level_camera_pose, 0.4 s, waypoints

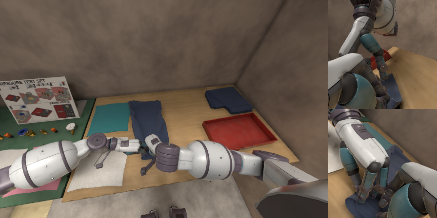R -60 639 228, -2 100 3, -44 -3 90, 4, tips 21 41 153, 24 76 155, 9 54 93. L -116 666 226, 47 88 6, -88 47 -10, 0, tips 19 -53 152, 30 -61 155, 6 -61 153. Base. Camera 696, 0 77 64, 100 0 0
R485660307498600503456497590004t500500500i500500500m500500500 L471666306547588506412547490000t500500500i500500500m500500500 B500500500

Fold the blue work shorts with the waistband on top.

R485660307498600503457497590003i500500501 L471667306547588506412547490000t504488496i499511496m500503499
